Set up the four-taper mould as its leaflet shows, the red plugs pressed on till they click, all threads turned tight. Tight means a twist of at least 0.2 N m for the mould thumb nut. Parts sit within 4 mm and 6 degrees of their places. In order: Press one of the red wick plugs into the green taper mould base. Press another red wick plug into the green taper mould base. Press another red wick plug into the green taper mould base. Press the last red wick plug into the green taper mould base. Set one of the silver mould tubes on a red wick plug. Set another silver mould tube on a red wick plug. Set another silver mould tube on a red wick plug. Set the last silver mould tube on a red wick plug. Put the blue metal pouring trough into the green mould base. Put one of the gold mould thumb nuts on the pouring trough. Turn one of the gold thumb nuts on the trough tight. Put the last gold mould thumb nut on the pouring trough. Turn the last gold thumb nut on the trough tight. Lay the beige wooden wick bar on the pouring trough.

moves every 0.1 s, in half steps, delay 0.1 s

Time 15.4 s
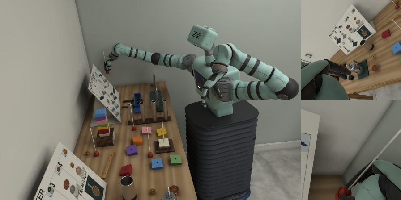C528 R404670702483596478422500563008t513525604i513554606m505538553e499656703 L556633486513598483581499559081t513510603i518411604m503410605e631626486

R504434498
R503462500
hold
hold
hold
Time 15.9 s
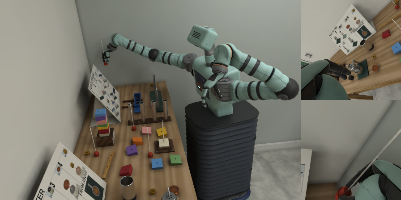C528 R404656702483596478422500563008t513525604i513554606m505538553e495649699 L556633486513598483581499559081t513510603i518411604m503410605e631626486

B500501500
B500505499
R504496498 B499513497
B497523494
B496533492
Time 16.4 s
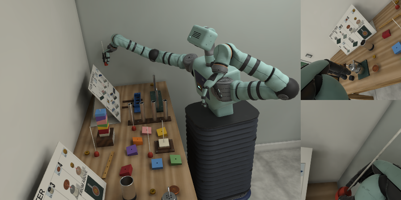C528 R404657701483596478423501563008t513525604i513554606m505538553e497649696 L556632485513598483581499558081t513510603i518411604m503410605e632626483

B496541491
B495548489
B495555487
B495560485
B494564484
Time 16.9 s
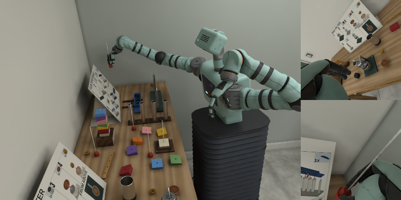C528 R417656685482596479425500566008t513525604i513554606m505538553e508649678 L560633462512598482584499555081t513510603i518411604m503410605e635626459

B493567484
B494568484
B494567484
B494565485
B494561486
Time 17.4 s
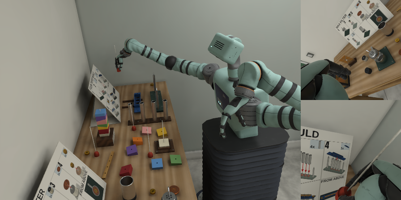C528 R434656660480596481429500571008t513525604i513554606m505538553e525649648 L563633429511598482587499550081t513510603i518411604m503410605e638626422

B494557486
B495551488
B496544490
B496536491
B497527493
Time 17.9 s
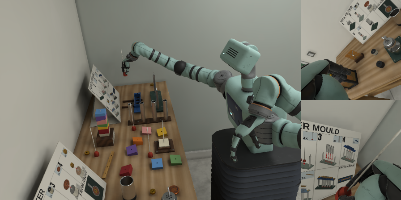C528 R447655639480596482433500574008t513525604i513554606m505538553e537649623 L565633402510598482589499545081t513510603i518411604m503410605e639626392

B498518496
B499508498
hold
hold
hold
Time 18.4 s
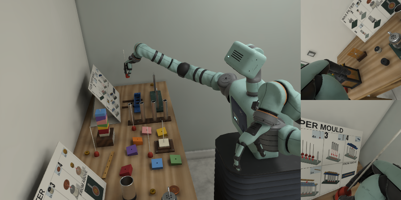C528 R451656634479596482434500575008t513525604i513554606m505538553e541649615 L564633395510598481590499544081t513510603i518411604m503410605e638625383

hold
hold
R522514495500494500500
R544540498500486500500
R565560501500478500500t501514496i503485495
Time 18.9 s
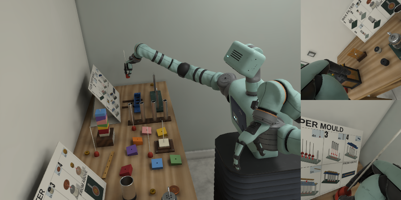C528 R452657634480596482433500574008t513525604i513554606m505538553e543650618 L564633395510598481590499544081t513510603i518411604m503410605e639626383

R579574500497474500500t501516495i503483494
R586578495497472500500t501519494i503480493
R589578492498470499500t502521492i503478491
R587580490497470497500t503524491i505476490e596530532
R584582491497472497500t503526489i503474488e588546520
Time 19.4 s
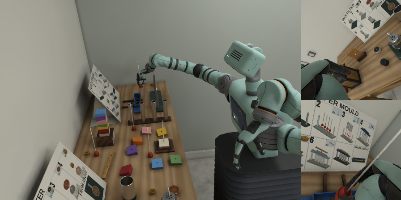C528 R473678633484596478417499556007t512526604i515553606m505538553e570660634 L565633396510598481590499544081t513510603i518411604m503410605e639626383

R580582492498472499500t506526490e580556511
R576578494498474499500e574558503
R561566497500480497500i504475489e556554496
R541552498500486497500
R520530498t504523491i504478491
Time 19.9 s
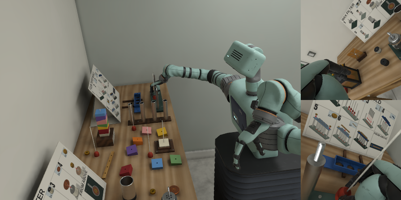C528 R493699631490596474406500535007t513526605i513552605m505538553e591674636 L564633395510598481590499544081t513510603i518411604m503410605e638626383

Rt503516495i502485495m500500499
R503498500t502513496i502488496
hold
hold
hold
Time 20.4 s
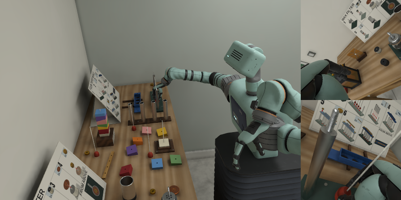C528 R495704631492596474405501533008t514526605i513553606m505538552e593677636 L564633395510598481590499544081t513510603i518411604m503410605e638626383

R502504501
R500516506500500503500
R502518507
R503512503
R503506500
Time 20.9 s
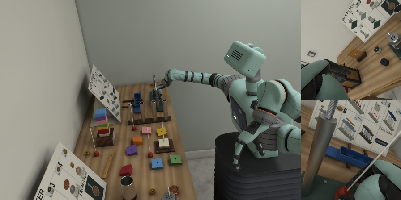C528 R495707632491596474405500533007t514526605i513554606m505538552e594679635 L564633395510598481590499544081t513510603i518411604m503410605e638626383

R501506498
R501508498
R503506500t500512497
R503508500
R503512500t500515495i503484495
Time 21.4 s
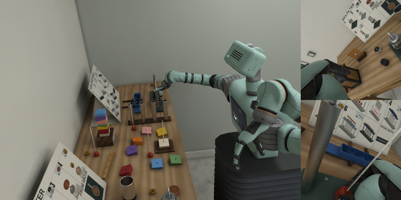C528 R495709633490596474405499533008t514525605i513553606m505538552e594681635 L564633395510598481590499544081t513510603i518411604m503410605e638626383

R503514500t500518494i503482494
R503516500t501520492i504480492
R503518500t501522492i504477491
Rt501524490i503475489
R501518498t502525490i503473488
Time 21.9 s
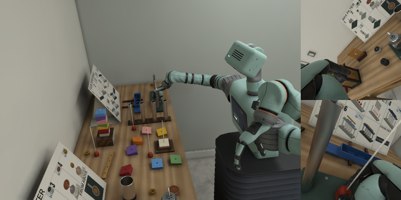C528 R495709633489596474405498533007t514527604i515554606m505538552e594681634 L565633395510598481590499544081t513510603i518411604m503410605e638626383

R502520501i504474488
hold
hold
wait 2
R497500503498500499500
R497500503500500497500e491524489
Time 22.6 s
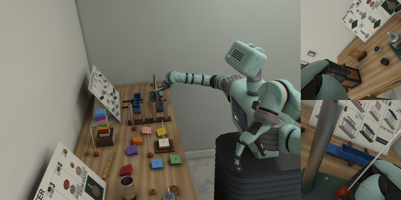C528 R495710632489596474405498533007t512526604i514553605m505538552e594682634 L565633395510598481590499544081t513510603i518411604m503410605e638626383

Re483552477
Re478560471
Rt502517495i502485495e479550472
R503498500t500503499i500497499
R504498498t500499500i500501500
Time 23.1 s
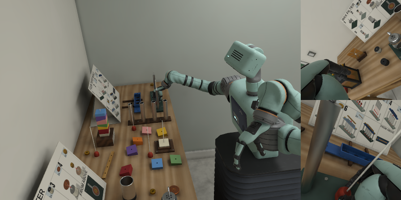C528 R495709633490596474405499532007t513525605i514552605m505538552e590692629 L565633395510598481590499544081t513510603i518411604m503410605e638626383

Rt500498500i500501500
R504490498t500498500i500501500
R504472498t500497500i500502500
R501450498t500493500i500506500m500499503e492476512
R501432498t500493500i499507500m500498506e489466516
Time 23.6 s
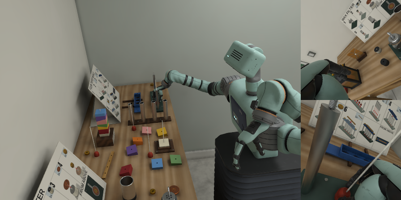C528 R495707632490596474405499533012t513523605i514556606m505538552e590691630 L564633395510598481590499544081t513510603i518411604m503410605e638626383

R503420500t500495500i499505500m500498506e489454519
R503414500t500498500m500500506e487446521
R501410498m500501505e486442520
R501408498e486440517
R501408498
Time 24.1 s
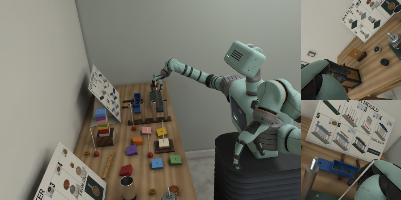C528 R495686632490596474405499533020t512516605i513562606m505536560e587678635 L564633395510598481590499544081t513510603i518411604m503410605e638626383

R503410500
R501410493500496500500
R498410475500490500500
R496424449500480500500
R492454417500464500500e473466495
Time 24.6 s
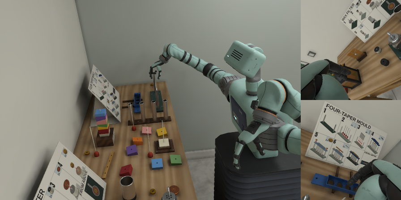C528 R495662630492596474404500529021t512516605i513562606m505537562e583659637 L564633395510598481590499544081t513510603i518411604m503410605e638626383

R488478395500454500500
R485492382499450502500
R485498379499448502500
R488498379499448502500e438502481
R488498379499448502500e423516473
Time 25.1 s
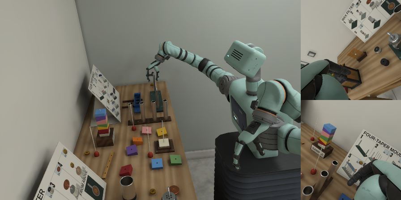C528 R492656602503596474401500488021t512516605i513562606m505537562e574651635 L564633395510598481590499544081t513510603i518411604m503410605e638625383

R485498376497448500500e411520463
R485498376497448500500e410524454
R486496375499448502500e406520443
R488498376500448500500e407518433
R488500376500448500500
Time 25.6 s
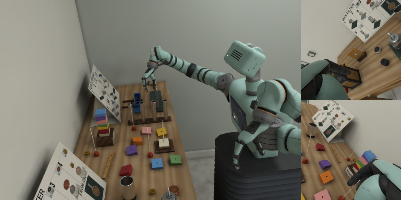C528 R488656569516596478418501443021t512516605i513562606m505537562e551655624 L564633395510598481590499544081t513510603i518411604m503410605e638625383

R486498375499448502500
R486498375499448502500
R488498376499450502500
R489498375499450502500e433496385
R490498376499448502500e442490377
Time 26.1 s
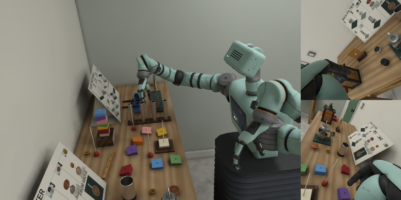C528 R484656536525596489454502411021t512516605i513562606m505537562e529655600 L564633395510598481590499544081t513510603i518411604m503410605e638626383

R489500377499450502500e453482370
R491514387499454502500e466486374
R494544408499462502500
R497572439500474503500
R499588473500488503500
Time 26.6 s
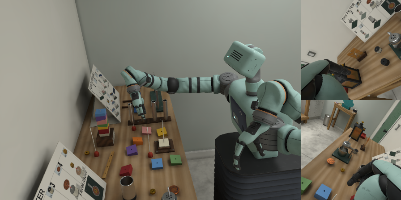C528 R481660506528596500496501400021t512516605i513562606m505537562e518652568 L564633395510598481590499544081t513510603i518411604m503410605e639626383

R502594494
R503596503
R503596503
R503594500500500500500
R503588500
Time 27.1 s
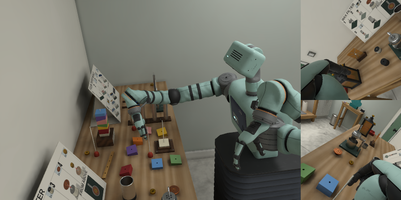C528 R481686502527596502502501400021t512516605i513562606m505537562e520669566 L564633395510598481590499544081t513510603i518411604m503410605e639626383

R502576501
R502556504
R502526504
hold
hold
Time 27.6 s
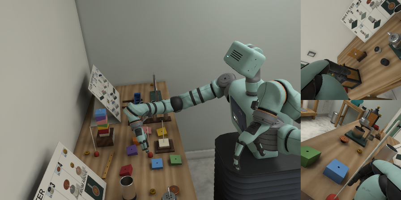C528 R481704502527596502502501400021t512516605i513562606m505537562e523679566 L564633395510598481590499544081t513510603i518411604m503410605e639626383

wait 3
R502496504
hold
R502498504
hold
hold
R510512506498500499500
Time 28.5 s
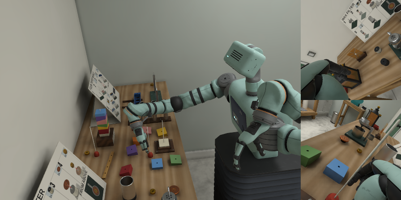C528 R481704503527596502502501400021t512516605i513562606m505537562e523679566 L564633395510598481590499544081t513510603i518411604m503410605e639626383

R519530511e515534507
R515536510497500500500
R509532505
R504518501
hold
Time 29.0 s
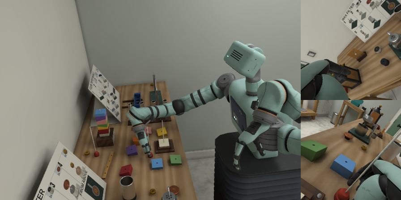C528 R483712504528596500502500400021t512516605i513562606m505537562e526686568 L564633395510598481590499544081t513510603i518411604m503410605e639626383

hold
hold
R502498504t500504500i500496500
Rt500506500i500494500
Rt500506500i500494500
Rt500506500i500493500
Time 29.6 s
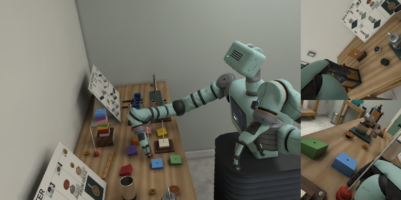C528 R483713504528596501502500400016t512519605i513559606m505537562e527687568 L564633395510598481590499544081t513510603i518411604m503410605e639626383

Rt500505500i500493500
Rt500501499i500497499
Rt501507498i501492497m500500499
Rm500500498
Rt501509498i501491498m500500497
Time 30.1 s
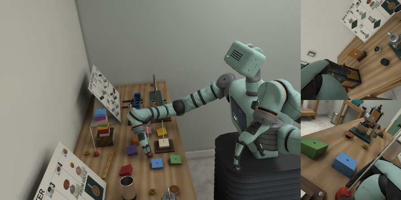C528 R483713504528596501502500400010t513523605i513554605m505537562e526686568 L564633395510598481590499544081t513510603i518411604m503410605e639626383

Rt501510498i501491498
Rt501511497i502490497m500500497
Rt501512497i502489497
Rt501513496i502488496m500500497
hold
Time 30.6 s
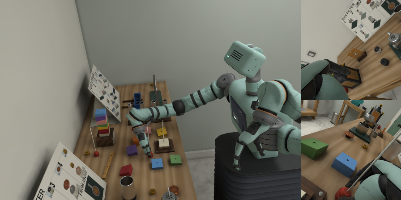C528 R483713504528596500502500400008t513524604i513552605m505537558e526686568 L564633395510598481590499544081t513510603i518411604m503410605e639626383

Rm500500498
R502484501t501512497m500500498
R502458501
R503434503m500500498
R503420503
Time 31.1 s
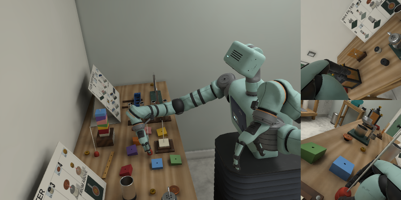C528 R483707504527596501502500400008t513524604i513552605m506537555e526684568 L564633395510598481590499544081t513510603i518411604m503410605e639626383

R503414503
R502412501m500501499
R502412501
R503410503
R503410503
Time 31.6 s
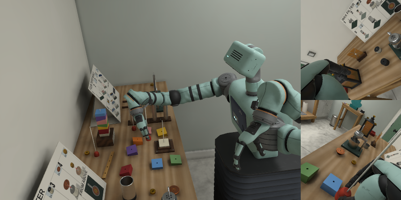C528 R483684504527596501502500400009t513524604i513552605m506538553e521671569 L564633395510598481590499544081t513510603i518411604m503410605e639626383

R503412503
R503412508500502500500
R503410515500506500500
R505412534498512499500
R507420556498520499500
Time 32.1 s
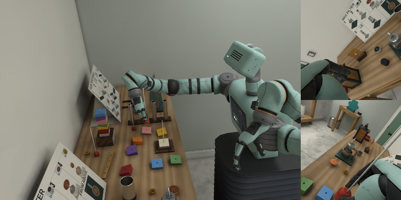C528 R484660506527596500498500400009t513524604i513552605m506538553e518654570 L564633395510598481590499544081t513510603i518411604m503410605e639626383

R508438580500530500500t501514496e514480567
R509460600500538500500t502516495i502485495
R512478613500542500500t502519494i503482494
R512490618500544497500t502521492i503480492
R513496620500546497500t503523491i504478490
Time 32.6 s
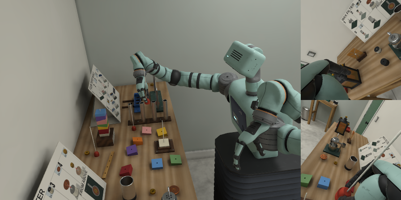C528 R485648531525596490466500406008t513525604i514552606m506538553e524649591 L564633395510598481590499544081t513510603i518411604m503410605e639626383

R513498620500546500500t503525490i504476489e562512593
R512500618500546500500i505476489
R512500618501546498500
R512498618501546498500
R513498617501544498500
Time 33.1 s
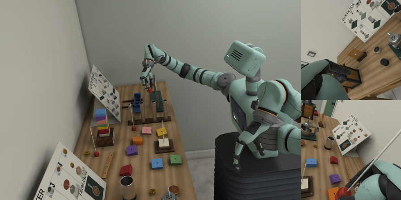C528 R488648563519596480428499430008t513525604i513552605m506538553e542651617 L564633395510598481590499544081t513510603i518411604m503410605e639626383

R513498617501544498500e579488552
R513498617501546498500e579486544
R513498617501546498500e577480537
R513496617501546498500e573478528
R515498615501546498500
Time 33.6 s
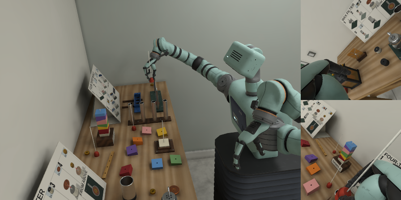C528 R490648595510596473406500467008t513525604i513552605m506538553e565647632 L564633395510598481590499544081t513510603i518411604m503410605e638626383

R515498615503546500500
R513502614503546500500e543498511
R513504614500546500500e529516509
R511518610500544500500e519528508
R510538598501540498500e515542507
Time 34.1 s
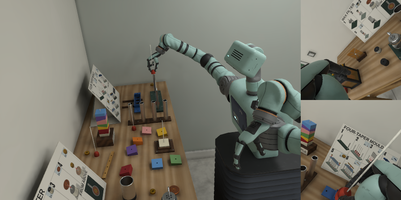C528 R493649627497596471401500510008t513525604i513552605m506538553e579644636 L564633395510598481590499544081t513510603i518411604m503410605e638626383

R510560580501532498500e516550509
R510578556503522500500e516564506
R507588532503514500500
R504594514
R503594503t502518494i503482493
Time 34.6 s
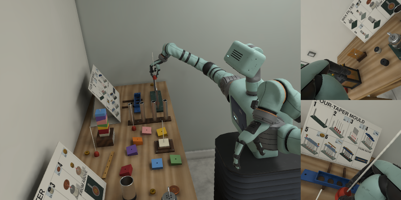C528 R494669643491596473405500532008t513525604i513552605m506538553e583659638 L565633396510598481590499544081t513510603i518411604m503410605e638626383

R501594498t501511497i502489497
R501592498
R503590500500502500500i502489496
R503584500i502488496e507560482
R504570498
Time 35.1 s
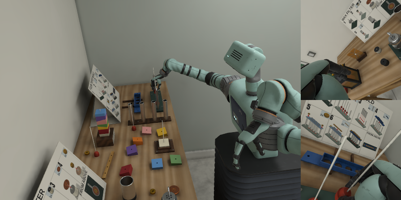C528 R494695643491596473406501533008t513524604i513552606m506538553e587676635 L564633395510598481590499544081t513510603i518411604m503410605e638626383

R503546497
R501520498
hold
hold
hold
hold
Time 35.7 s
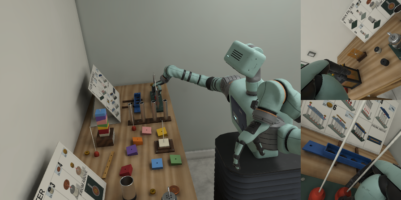C528 R494704643491596473406501533008t513524604i513552605m506538553e588684633 L564633395510598481590499544081t513510603i518411604m503410605e638626383

hold
R503496497
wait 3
R501502498
R503514500
R503518500502500501500
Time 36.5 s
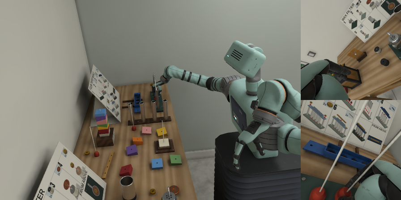C528 R494705643491596473406501533008t513524604i513552605m506538553e588684633 L564633395510598481590499544081t513510603i518411604m503410605e638626383

R501512498
R501504498
R501504498
R503508500
R503508500
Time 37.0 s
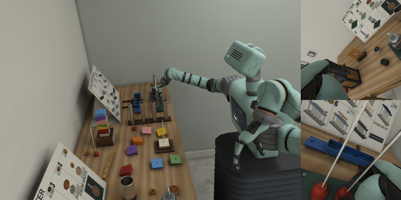C528 R494709643491596474406500533008t513524604i513552605m506538553e589686632 L564633395510598481590499544081t513510603i518411604m503410605e638626383

R501508498
R501510498t502515495i502486495
R503514500t502517494i502484494
R503516500t503519493i503481492
R502518501t503521492i504479491
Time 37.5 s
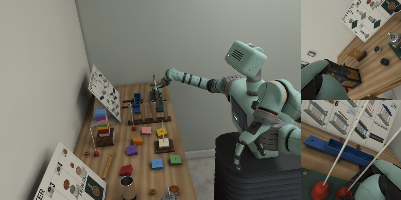C528 R494709643490596474406499533008t513525604i513553605m506538553e589687631 L565633395510598481590499544081t513510603i518411604m503410605e638625383

R502520501t503523492i504476490
Rt502524491i505475489
R502520501
hold
R501522498
hold
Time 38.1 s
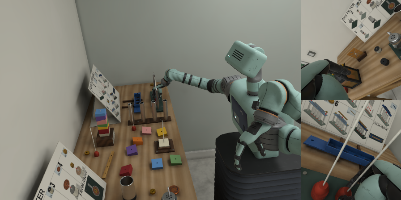C528 R494710643489596474406498533007t513525604i513552605m506538553e589688631 L565633395510598481590499544081t513510603i518411604m503410605e638626383

hold
R499500502500500497500t501513496i502487496
R502500501t499500500i500499500
R501500498498498499500t500499500i500501500
R503496500t500499500i500503500
R503482500t500499500i500503500
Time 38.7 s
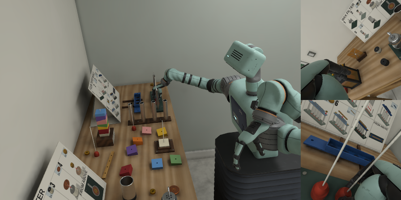C528 R494709643490596474405499532010t513523604i513553605m506538553e589687631 L564633395510598481590499544081t513510603i518411604m503410605e638626383

R501462498t500498500i500503500
R501440498t500494500i500506500m500499504
R503424500i500506500m500498506
R503410500m500498506
R503402497m500500505e487444515
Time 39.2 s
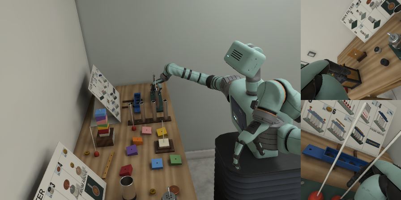C528 R494698643491596474405500532017t513518604i513560605m506537556e588680634 L564633395510598481590499544081t513510603i518411604m503410605e638626383

R501396498m500501504e484438513
R501392498e482430511
R503390500e485424508
R503394500e483426504
R503412497e484440500
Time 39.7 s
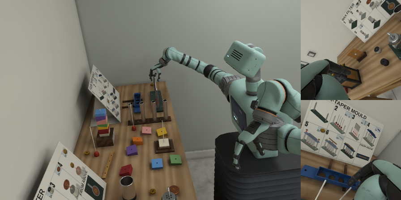C528 R494670643491596474405500532020t513517604i513562605m506537562e585662638 L564633395510598481590499544081t513510603i518411604m503410605e638626383

R503436497
R503462500
hold
hold
hold
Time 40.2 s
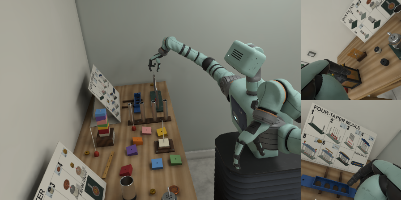C528 R494656643491596474405500532020t513517604i513562605m506537562e582652637 L564633395510598481590499544081t513510603i518411604m503410605e638625383

hold
hold
hold
R503498497
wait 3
B504500505
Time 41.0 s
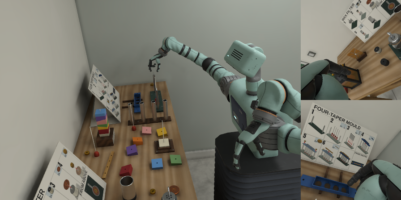C528 R494656643491596474405500532020t513517604i513562605m506537562e583652637 L564633395510598481590499544081t513510603i518411604m503410605e638625383

B515501519
B529502536
B538502547
B538502548
B531501539
